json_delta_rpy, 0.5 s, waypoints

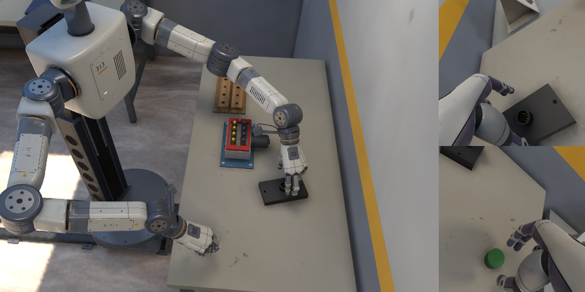R 601 -294 54, 0 0 -100, 93 37 0, 49, tips 15 15 124, 24 79 125, 6 79 125, -10 40 66, -21 39 60. L 745 34 74, 0 0 -100, -63 78 0, 92, tips 15 8 124, 23 -97 127, 6 -102 125, -10 -40 66, -21 -39 59. Base. Camera 877 -721 1144, -28 57 -77, 89 45 0

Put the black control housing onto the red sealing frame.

{"right": {"position": {"x": 0.9, "y": 2.7, "z": -4.0}, "thumb": {"thumb_x": 0.2, "thumb_y": -0.2, "thumb_z": -0.1}, "index": {"index_x": -0.1, "index_y": 0.2, "index_z": -0.1}, "middle": {"middle_x": 0.0, "middle_y": 0.9, "middle_z": -0.5}, "ring": {"ring_x": -0.2, "ring_y": 0.2, "ring_z": -0.5}, "little": {"little_x": 0.3, "little_y": 0.0, "little_z": 0.0}}, "left": {"position": {"x": 0.0, "y": 0.0, "z": -8.0}, "rotation": {"roll": 0.1, "pitch": -0.3, "yaw": -0.3}, "grip": 0.97, "thumb": {"thumb_x": 0.0, "thumb_y": 1.1, "thumb_z": -0.5}, "index": {"index_x": 0.7, "index_y": -5.2, "index_z": -1.9}, "middle": {"middle_x": 0.0, "middle_y": -0.2, "middle_z": 0.0}, "ring": {"ring_x": -0.1, "ring_y": 0.0, "ring_z": -0.3}, "little": {"little_x": -0.1, "little_y": -0.5, "little_z": -0.4}}, "base": {"forward": 0.0, "left": -0.1, "turn_left": 0.0}}
